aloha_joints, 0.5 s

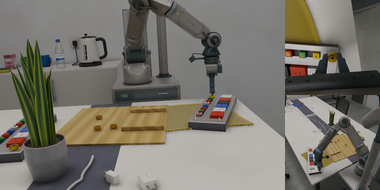R joints -5 46 64 120 -56 52 -156, 309 351 60, 0 0 -100, -98 19 0, 25. Torso joints 431. Base. Camera 1643 87 355, -97 -4 -22, -3 100 -7
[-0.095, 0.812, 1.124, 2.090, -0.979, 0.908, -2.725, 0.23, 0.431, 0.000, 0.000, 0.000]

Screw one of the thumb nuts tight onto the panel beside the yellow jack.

[-0.108, 0.823, 1.105, 2.090, -0.996, 0.898, -2.714, 0.00, 0.431, 0.000, 0.000, 0.000]
